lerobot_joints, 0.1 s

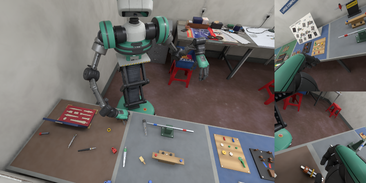R joints 26 34 -26 77 77 -84 -83, 444 -215 822, -3 0 -100, -6 100 1, 11, tips 18 28 106, 18 66 107, 6 43 75, -10 40 66, -21 39 60. L joints 6 38 23 132 45 -102 11, 397 358 1086, 1 0 -100, -100 0 -1, 96, tips 15 12 123, 21 -106 124, 4 -106 125, -13 -107 122, -28 -104 102. Torso joints 342. Base. Camera 922 -274 1659, -63 22 -74, 30 95 2
{"right_j1.pos": 26.4, "right_j2.pos": 34.0, "right_j3.pos": -25.7, "right_j4.pos": 76.8, "right_j5.pos": 76.9, "right_j6.pos": -84.2, "right_j7.pos": -82.6, "right_grip.pos": 12, "right_thumb_x.pos": 17.9, "right_thumb_y.pos": 28.1, "right_thumb_z.pos": 106.2, "right_index_x.pos": 17.6, "right_index_y.pos": 65.6, "right_index_z.pos": 107.5, "right_middle_x.pos": 6.1, "right_middle_y.pos": 43.3, "right_middle_z.pos": 74.5, "right_ring_x.pos": -9.8, "right_ring_y.pos": 40.0, "right_ring_z.pos": 65.7, "right_little_x.pos": -21.4, "right_little_y.pos": 39.0, "right_little_z.pos": 59.8, "left_j1.pos": 6.0, "left_j2.pos": 38.3, "left_j3.pos": 23.5, "left_j4.pos": 131.6, "left_j5.pos": 45.2, "left_j6.pos": -102.0, "left_j7.pos": 10.6, "left_grip.pos": 100, "left_thumb_x.pos": 15.0, "left_thumb_y.pos": 12.0, "left_thumb_z.pos": 123.1, "left_index_x.pos": 21.1, "left_index_y.pos": -105.7, "left_index_z.pos": 124.2, "left_middle_x.pos": 4.0, "left_middle_y.pos": -106.2, "left_middle_z.pos": 125.3, "left_ring_x.pos": -12.5, "left_ring_y.pos": -106.9, "left_ring_z.pos": 121.5, "left_little_x.pos": -28.1, "left_little_y.pos": -104.4, "left_little_z.pos": 102.2, "t1.pos": 342.0, "forward.pos": 0.0, "left.pos": 0.0, "turn_left.pos": 0.0}

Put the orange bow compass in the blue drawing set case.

{"right_j1.pos": 26.3, "right_j2.pos": 33.1, "right_j3.pos": -26.3, "right_j4.pos": 74.5, "right_j5.pos": 76.3, "right_j6.pos": -83.0, "right_j7.pos": -84.7, "right_grip.pos": 12, "right_thumb_x.pos": 17.9, "right_thumb_y.pos": 28.0, "right_thumb_z.pos": 106.2, "right_index_x.pos": 17.6, "right_index_y.pos": 65.6, "right_index_z.pos": 107.4, "right_middle_x.pos": 6.8, "right_middle_y.pos": 43.5, "right_middle_z.pos": 74.1, "right_ring_x.pos": -9.8, "right_ring_y.pos": 40.1, "right_ring_z.pos": 65.6, "right_little_x.pos": -20.9, "right_little_y.pos": 38.6, "right_little_z.pos": 59.6, "left_j1.pos": 6.0, "left_j2.pos": 38.3, "left_j3.pos": 23.5, "left_j4.pos": 131.7, "left_j5.pos": 45.2, "left_j6.pos": -102.0, "left_j7.pos": 10.6, "left_grip.pos": 100, "left_thumb_x.pos": 15.0, "left_thumb_y.pos": 12.0, "left_thumb_z.pos": 123.1, "left_index_x.pos": 21.1, "left_index_y.pos": -105.7, "left_index_z.pos": 124.2, "left_middle_x.pos": 3.9, "left_middle_y.pos": -106.2, "left_middle_z.pos": 125.3, "left_ring_x.pos": -12.6, "left_ring_y.pos": -106.9, "left_ring_z.pos": 121.5, "left_little_x.pos": -28.1, "left_little_y.pos": -104.4, "left_little_z.pos": 102.2, "t1.pos": 342.1, "forward.pos": 0.0, "left.pos": 0.0, "turn_left.pos": 0.0}
